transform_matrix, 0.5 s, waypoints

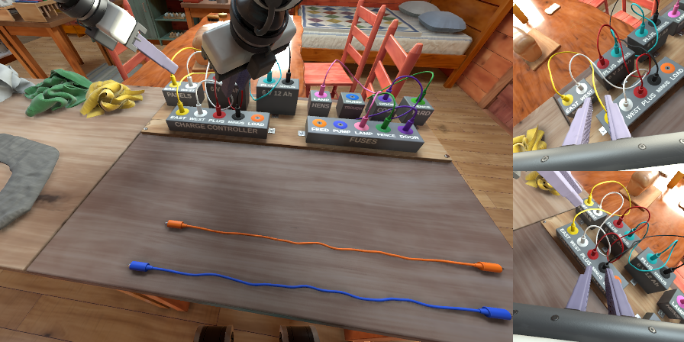R 562 49 180, 61 27 -75, 56 -81 16, 25. L 674 223 181, 57 -32 -76, -62 -77 -15, 25. Base. Head 0 49. Camera 148 0 379, 66 0 -75, 0 -100 0
right matrix: 0.565 0.558 0.608 0.562 0.516 -0.814 0.268 0.049 0.644 0.162 -0.748 0.180; gripper: 0.025
left matrix: 0.533 -0.622 0.573 0.674 -0.555 -0.769 -0.318 0.223 0.638 -0.149 -0.755 0.181; gripper: 0.025
base: 0.000 0.000 0.000
head: 0.002 0.850

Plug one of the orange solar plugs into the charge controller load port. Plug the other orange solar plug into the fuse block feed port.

right matrix: 0.515 0.786 0.341 0.500 0.821 -0.567 0.067 -0.054 0.246 0.245 -0.938 0.207
left matrix: 0.472 -0.821 0.320 0.579 -0.846 -0.525 -0.098 0.204 0.248 -0.224 -0.942 0.207
